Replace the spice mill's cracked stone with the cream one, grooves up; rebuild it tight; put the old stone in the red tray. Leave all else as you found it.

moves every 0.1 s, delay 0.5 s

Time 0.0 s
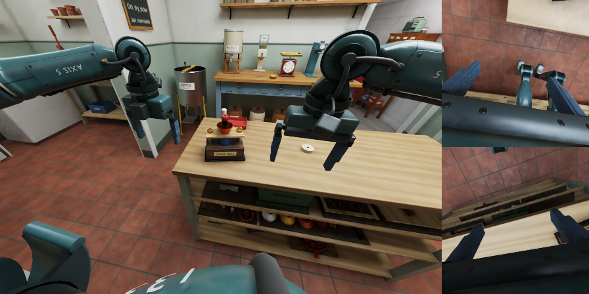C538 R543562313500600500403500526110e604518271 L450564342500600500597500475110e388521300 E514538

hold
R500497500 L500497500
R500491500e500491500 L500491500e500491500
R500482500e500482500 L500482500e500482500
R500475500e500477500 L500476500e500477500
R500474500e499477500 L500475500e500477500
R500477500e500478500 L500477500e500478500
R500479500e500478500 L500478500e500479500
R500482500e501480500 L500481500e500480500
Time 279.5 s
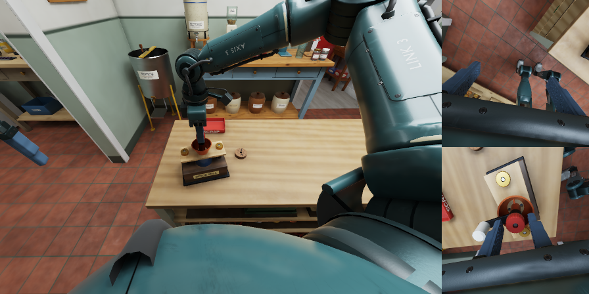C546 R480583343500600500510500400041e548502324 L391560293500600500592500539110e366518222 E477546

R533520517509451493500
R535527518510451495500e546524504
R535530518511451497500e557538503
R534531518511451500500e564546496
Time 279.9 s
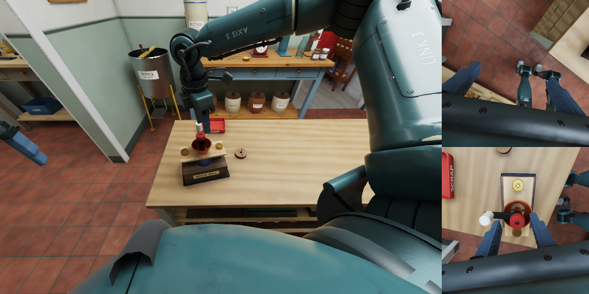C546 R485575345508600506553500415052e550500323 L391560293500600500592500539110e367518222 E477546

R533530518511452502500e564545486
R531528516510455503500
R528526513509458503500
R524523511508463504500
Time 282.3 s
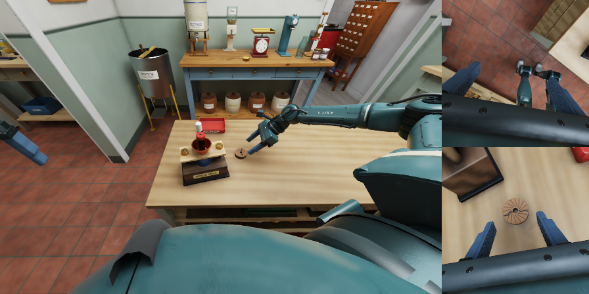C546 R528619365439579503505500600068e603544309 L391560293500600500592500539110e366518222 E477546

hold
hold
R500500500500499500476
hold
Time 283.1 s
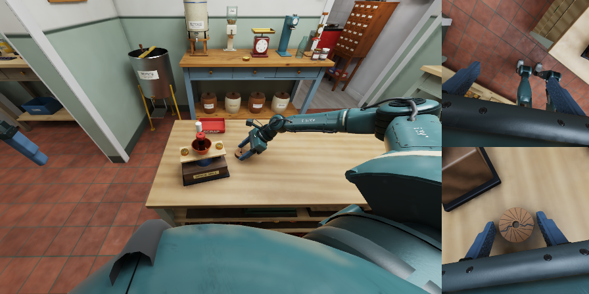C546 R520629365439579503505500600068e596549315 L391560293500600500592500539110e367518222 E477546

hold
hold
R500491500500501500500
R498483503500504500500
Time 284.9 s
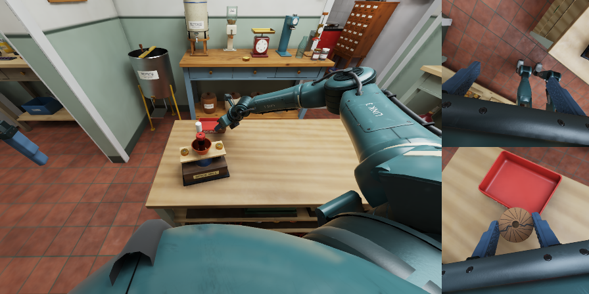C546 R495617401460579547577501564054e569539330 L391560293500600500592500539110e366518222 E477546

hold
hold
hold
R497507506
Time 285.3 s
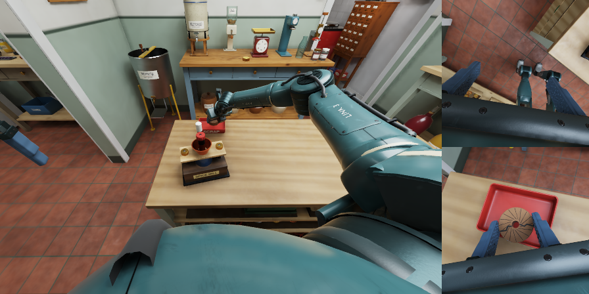C546 R487616413473579555590500544054e551541333 L391560293500600500592500539110e366518222 E477546

R494514513
R493523513
R495527511
R498522506
R499512502
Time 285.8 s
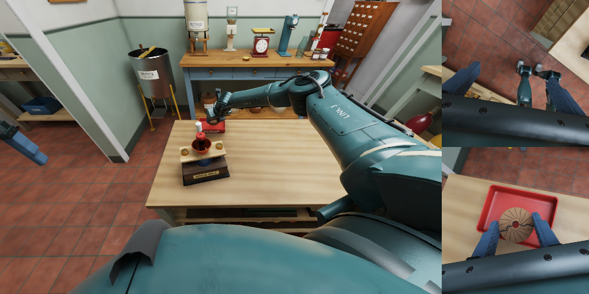C546 R487617413473579555590500544054e550542333 L391560293500600500592500539110e366518222 E477546

R500505500
R500501499500501500500
R500501499
hold
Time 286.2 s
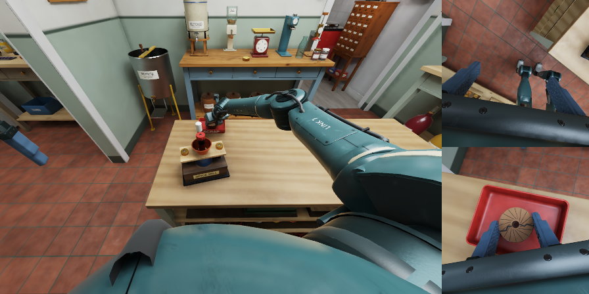C546 R485627418473579555590500544054e541552332 L391560293500600500592500539110e367518222 E477546

R500501500500500500510
hold
hold
hold
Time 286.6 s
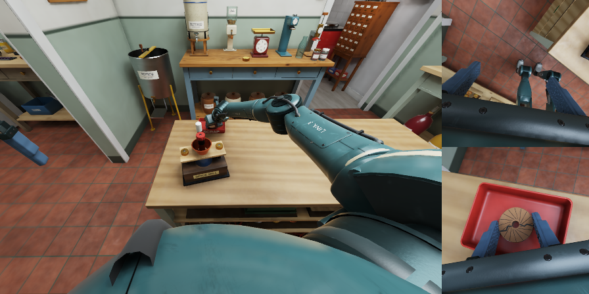C546 R485628419473579556590500543054e539555332 L391560293500600500592500539110e367518222 E477546

R500500500
hold
hold
R500492500
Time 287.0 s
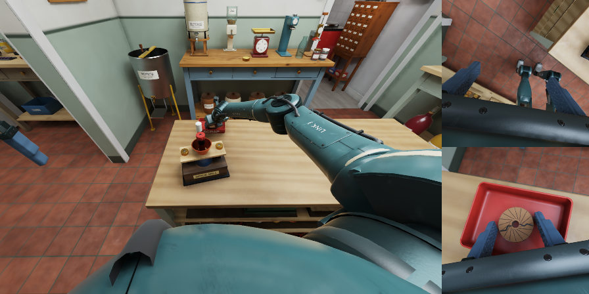C546 R485629419474579556590500543064e539555332 L391560293500600500592500539110e366518222 E477546

R500482499
R502469497
R505462492
R510458482
R513461473
R515462470e537462495
R515465470e535468492
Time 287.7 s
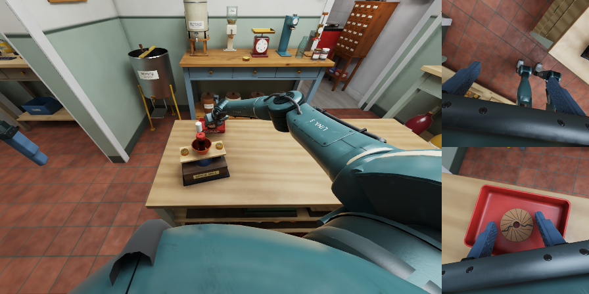C546 R485625418473579556590500543064e540552332 L391560293500600500592500539110e366518222 E477546

R512474476e527478492
R508483484e517486494
R504493493
R501498498
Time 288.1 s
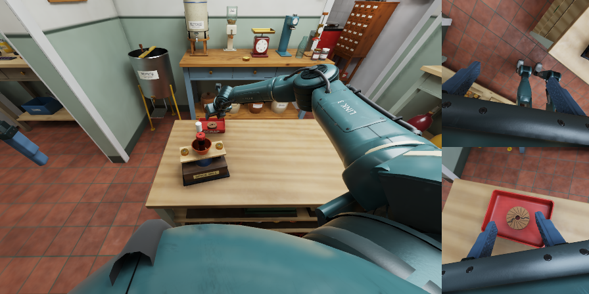C546 R488611413474578556590500543064e554536333 L391560293500600500592500539110e367518222 E477546

hold
hold
hold
hold
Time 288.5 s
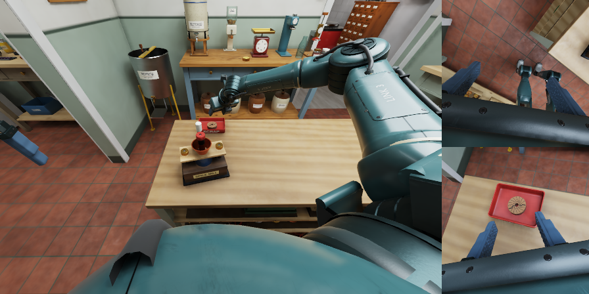C546 R494596401473578556590500543064e565526330 L390560293500600500592500539110e366518222 E477546

hold
hold
hold
hold
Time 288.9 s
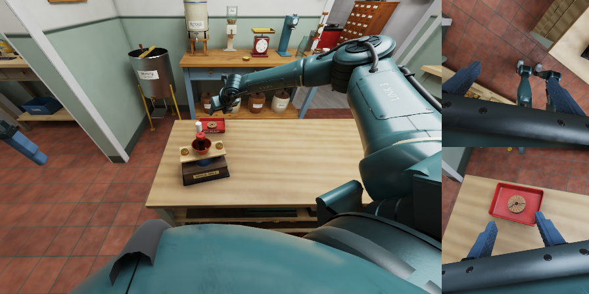C546 R494596400473579556590500543064e566525330 L391560293500600500592500539110e366518222 E477546

hold
hold
hold
hold
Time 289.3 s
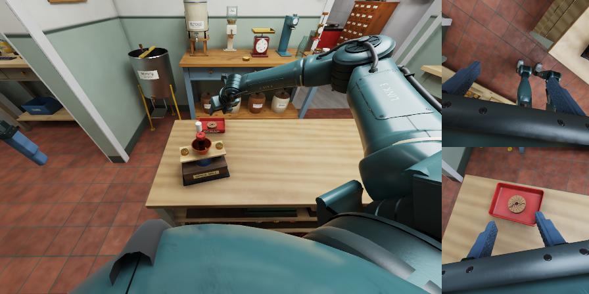C546 R494596401473579556590500543064e566525330 L391560293500600500592500539110e367518222 E477546

done
